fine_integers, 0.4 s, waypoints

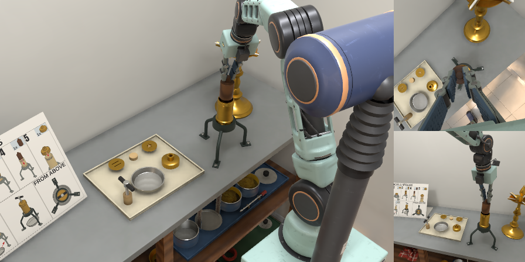R 558 -246 316, 34 -15 -93, -42 -91 -1, 17. Base. Camera -318 709 1145, 56 -53 -64, -67 -74 2
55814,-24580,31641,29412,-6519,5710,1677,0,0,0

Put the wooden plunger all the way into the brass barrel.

55847,-24586,30567,29480,-6302,5654,894,-18,0,0
